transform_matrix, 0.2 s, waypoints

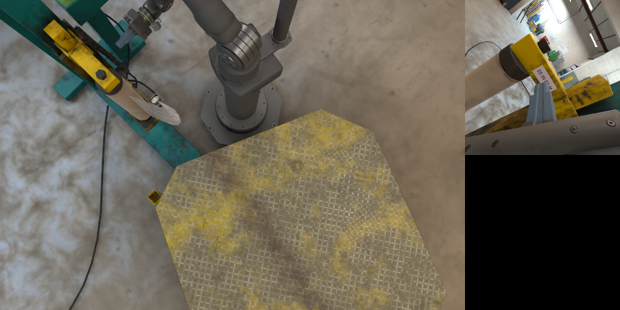R 346 -293 884, 97 24 -3, 9 -27 96, 0. Camera 294 398 2232, -5 -9 -99, -83 56 -1
matrix: -0.225 0.093 0.970 0.346 0.933 -0.265 0.242 -0.293 0.280 0.960 -0.027 0.884; gripper: 0.000

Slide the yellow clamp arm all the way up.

matrix: -0.202 0.070 0.977 0.345 0.929 -0.301 0.213 -0.294 0.309 0.951 -0.004 0.878
